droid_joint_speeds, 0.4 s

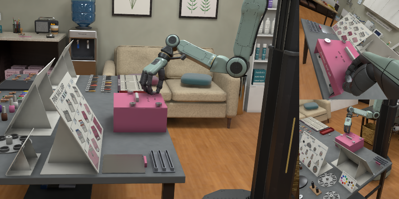R joints 28 1 110 31 -89 -54, 508 -96 137, 1 0 -100, 85 52 0, 24, tips 20 33 149, 27 76 150, 5 76 150, -16 75 145. Torso joints 733. Base. Camera 698 1607 577, -10 -96 -27, -100 9 4

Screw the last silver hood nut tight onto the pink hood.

[-0.14, -0.17, 0.19, -0.37, 0.33, 0.72, 0.96, 0.009, 0.049, -0.021, -0.002, -0.033, -0.013, 0.003, -0.016, -0.006, 0.000, 0.000, 0.000, 0.000, 0.000, 0.000, 0.000]
